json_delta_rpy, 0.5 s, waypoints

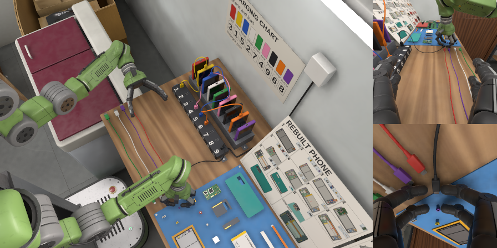R 423 -231 4, -13 -18 -97, 82 -57 0, 18, tips 18 -18 131, 18 17 130, -18 17 131, -18 -17 131. L 495 136 134, 1 -96 -27, -100 -1 0, 126, tips 19 74 147, 18 -73 147, -18 -73 147, -18 74 147. Base. Camera 366 -433 1172, 19 37 -91, 87 -49 -2

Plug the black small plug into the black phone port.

{"right": {"position": {"x": -0.6, "y": -0.4, "z": -1.8}, "rotation": {"roll": 0.0, "pitch": 0.3, "yaw": -0.1}, "grip": 0.06, "thumb": {"thumb_x": 0.0, "thumb_y": 5.9, "thumb_z": 0.0}, "index": {"index_x": 0.0, "index_y": -5.5, "index_z": 0.4}, "middle": {"middle_x": 0.0, "middle_y": -6.6, "middle_z": 0.0}, "ring": {"ring_x": 0.0, "ring_y": 6.6, "ring_z": 0.0}}, "left": {"position": {"x": 5.7, "y": -20.9, "z": 10.2}, "rotation": {"roll": 6.5, "pitch": -9.1, "yaw": -5.1}, "grip": 0.83, "thumb": {"thumb_x": 0.0, "thumb_y": -15.1, "thumb_z": 0.2}, "index": {"index_x": 0.0, "index_y": 13.1, "index_z": 0.2}, "middle": {"middle_x": 0.0, "middle_y": 14.8, "middle_z": 0.2}, "ring": {"ring_x": 0.0, "ring_y": -13.9, "ring_z": 0.3}}, "base": {"forward": -0.1, "left": 0.0, "turn_left": 0.0}}
